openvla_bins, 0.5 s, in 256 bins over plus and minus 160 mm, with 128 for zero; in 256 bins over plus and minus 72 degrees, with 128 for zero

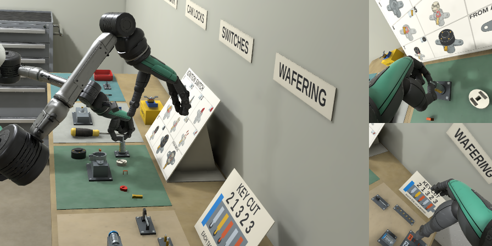R -63 -29 1375, -7 95 31, 90 -8 43, 96, tips 15 -12 123, 21 106 124, 4 106 125, -13 107 122, -28 104 102. L -208 60 2072, 2 92 39, -73 28 -62, 0, tips 18 -37 107, 19 -54 109, 6 -43 74, -10 -40 66, -22 -39 59. Base. Camera 762, 7 -95 -31

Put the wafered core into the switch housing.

128 128 128 128 128 128 255 128 128 128 128 128 128 128 128 128 128 128 128 128 128 128 129 122 126 128 128 128 0 129 127 126 128 129 127 128 128 124 128 128 124 129 128 126 128 128 128
